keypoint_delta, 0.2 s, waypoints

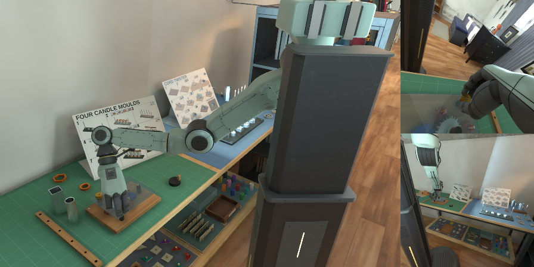R -265 745 808, 0 100 0, 36 0 -93, 17, tips 20 38 148, 31 73 149, 8 76 149, -13 48 76. Base. Camera 821, 1 47 88, 100 -3 0

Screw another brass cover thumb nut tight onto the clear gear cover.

R501499499512500488489500513t502528489i497486495m499484494r500500497 B500500500
